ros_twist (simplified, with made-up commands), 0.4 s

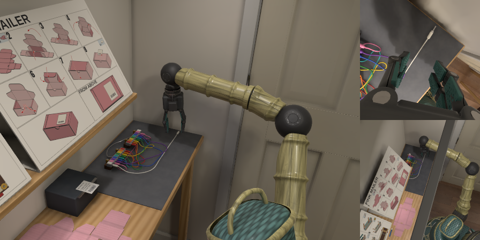R 720 -399 75, -8 -6 -99, -73 -67 10, 54. Base. Camera -118 454 763, 60 -64 -48, -70 -71 6

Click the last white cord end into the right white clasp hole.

twist: {linear: {x: 0.048, y: -0.051, z: -0.070}, angular: {x: 0.08, y: -0.18, z: -0.88}}
gripper: {position: 0.054}
cmd_vel: {linear: {x: 0.000, y: 0.000}, angular: {z: 0.000}}
